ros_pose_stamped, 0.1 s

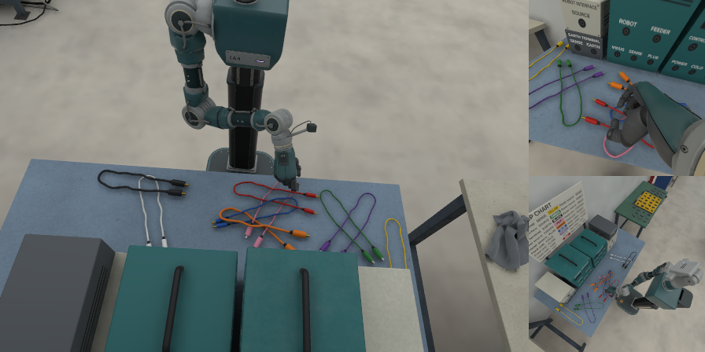R 356 229 98, 2 45 -89, 100 -7 -1, 13, tips 17 27 106, 18 67 107, 6 44 75, -10 40 66, -22 39 59. Base. Camera 917 83 1108, -49 3 -87, -9 99 8
pose: {position: {x: 0.3565, y: 0.2286, z: 0.0980}, orientation: {x: -0.711, y: -0.664, z: -0.167, w: 0.161}}
gripper: {position: 0.0135}
thumb: {thumb_x: 0.0171, thumb_y: 0.0266, thumb_z: 0.1060}
index: {index_x: 0.0176, index_y: 0.0666, index_z: 0.1073}
middle: {middle_x: 0.0063, middle_y: 0.0435, middle_z: 0.0745}
ring: {ring_x: -0.0100, ring_y: 0.0400, ring_z: 0.0657}
little: {little_x: -0.0215, little_y: 0.0393, little_z: 0.0594}
base: {forward: 0.0000, left: 0.0000, turn_left: 0.000}

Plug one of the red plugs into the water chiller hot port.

pose: {position: {x: 0.3538, y: 0.2516, z: 0.0704}, orientation: {x: -0.706, y: -0.669, z: -0.166, w: 0.162}}
thumb: {thumb_x: 0.0174, thumb_y: 0.0257, thumb_z: 0.1060}
index: {index_x: 0.0176, index_y: 0.0668, index_z: 0.1074}
middle: {middle_x: 0.0060, middle_y: 0.0437, middle_z: 0.0742}
ring: {ring_x: -0.0100, ring_y: 0.0400, ring_z: 0.0656}
little: {little_x: -0.0213, little_y: 0.0394, little_z: 0.0595}
